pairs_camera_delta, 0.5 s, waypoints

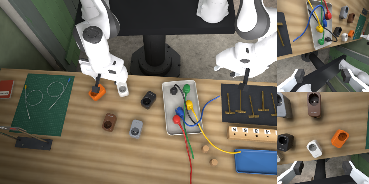R -142 -53 1035, 5 52 86, -96 -21 19, 80. L 346 -81 918, -51 32 80, -86 -23 -45, 76. Camera 1083, -9 -39 -92

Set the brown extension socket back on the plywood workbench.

done
